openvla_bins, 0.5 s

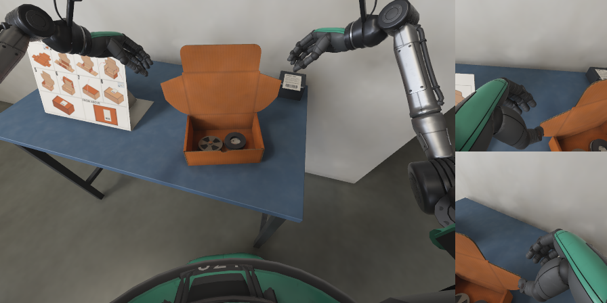R 198 -262 531, -64 48 60, -5 -81 58, 35, tips 15 22 124, 21 71 125, 4 72 126, -13 73 122, -27 75 110. L -234 -241 514, 63 43 64, 5 81 -59, 35, tips 15 -22 125, 21 -72 126, 4 -72 126, -13 -73 122, -28 -75 109. Base. Head -5 50. Camera 549, 1 -59 -81

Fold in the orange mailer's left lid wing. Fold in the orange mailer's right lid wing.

116 137 138 128 130 130 83 128 131 128 128 127 127 128 127 128 128 126 128 128 127 128 139 134 141 127 128 126 80 128 125 128 128 130 128 128 129 128 128 130 128 128 129 128 128 128 128 128 128
